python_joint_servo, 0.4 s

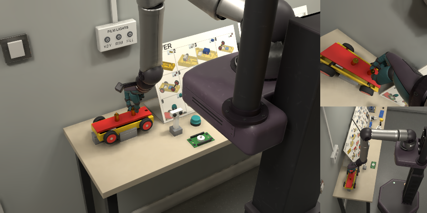R joints -18 77 -3 97 14 -31 4, 537 112 91, 0 0 -100, 100 1 0, 0, tips 6 38 123, 21 60 126, 6 44 69, -10 42 62, -22 40 56. Torso joints 935. Base. Camera -474 589 884, 71 -41 -57, -51 -86 -1
arm.servo_j([-0.312, 1.349, -0.059, 1.701, 0.244, -0.542, 0.063])
arm.gripper.move(0.000)
arm.move_thumb(0.006, 0.038, 0.123)
arm.move_index(0.021, 0.060, 0.126)
arm.move_middle(0.006, 0.044, 0.069)
arm.move_ring(-0.010, 0.042, 0.062)
arm.move_little(-0.022, 0.040, 0.056)
torso.move(0.935)
base.move(0.000, 0.000, 0.000)

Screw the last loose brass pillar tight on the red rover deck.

arm.servo_j([-0.315, 1.348, -0.061, 1.704, 0.251, -0.541, 0.062])
arm.gripper.move(0.005)
arm.move_thumb(0.016, 0.031, 0.123)
arm.move_index(0.015, 0.064, 0.125)
arm.move_middle(0.006, 0.044, 0.068)
arm.move_ring(-0.010, 0.041, 0.061)
arm.move_little(-0.021, 0.040, 0.056)
